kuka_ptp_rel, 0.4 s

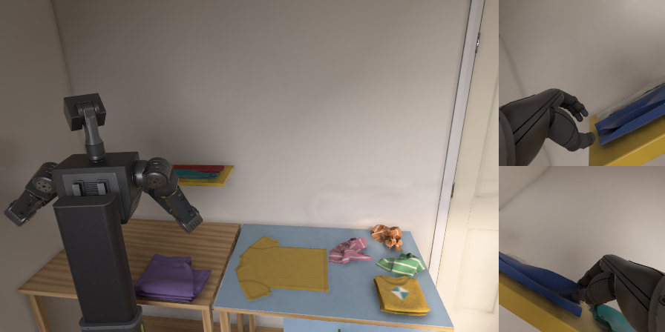R joints 19 18 -43 114 -42 -48 71, 570 -34 1203, 80 22 -55, 58 -9 81, 0, tips 12 34 105, 17 42 105, 3 39 105, -11 38 102, -23 40 92. L joints 18 48 -18 108 34 -23 32, 609 252 1215, 64 -36 -68, -71 5 -70, 26, tips 13 -20 104, 20 -59 105, 6 -58 105, -8 -34 55, -18 -33 50. Torso joints 939. Base. Camera -1212 -596 1906, 93 2 -36, 1 -100 -5

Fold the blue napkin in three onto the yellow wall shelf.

L: PTP_REL {A1 4.31, A2 4.26, A3 -1.81, A4 2.41, A5 4.54, A6 -7.11, A7 3.01}
L: GRIP(26.1)
